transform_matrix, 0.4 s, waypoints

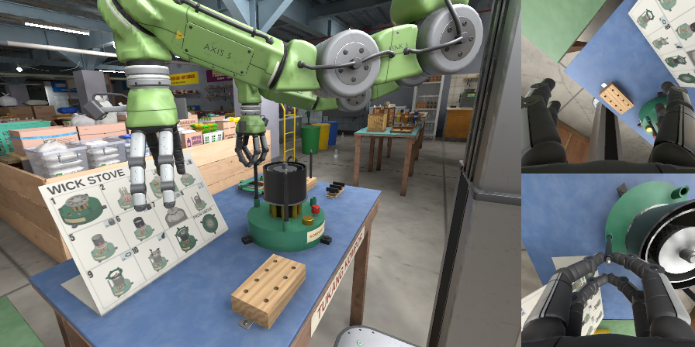R 496 50 990, 2 2 -100, -100 4 -2, 6, tips 19 -10 146, 18 12 146, -18 4 146, -18 -6 146. L 384 472 1057, 0 0 -100, 68 -74 0, 126, tips 18 83 141, 18 -82 142, -18 -82 142, -18 83 142. Base. Camera 39 728 1186, 51 -81 -28, -85 -52 -4
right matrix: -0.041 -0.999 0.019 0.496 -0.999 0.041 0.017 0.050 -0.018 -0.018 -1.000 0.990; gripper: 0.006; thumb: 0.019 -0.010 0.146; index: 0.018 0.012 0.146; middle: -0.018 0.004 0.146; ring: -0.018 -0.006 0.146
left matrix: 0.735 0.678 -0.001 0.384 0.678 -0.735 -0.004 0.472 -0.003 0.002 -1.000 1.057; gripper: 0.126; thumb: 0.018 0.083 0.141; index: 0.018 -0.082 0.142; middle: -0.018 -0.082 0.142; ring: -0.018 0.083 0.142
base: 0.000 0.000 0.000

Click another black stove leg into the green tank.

right matrix: -0.041 -0.999 0.018 0.496 -0.999 0.041 0.017 0.050 -0.018 -0.018 -1.000 0.989; gripper: 0.007; thumb: 0.019 -0.011 0.146; index: 0.018 0.013 0.146; middle: -0.018 0.005 0.146; ring: -0.018 -0.008 0.146
left matrix: 0.734 0.679 -0.001 0.385 0.679 -0.734 0.008 0.471 0.004 -0.006 -1.000 1.057; index: 0.018 -0.083 0.142
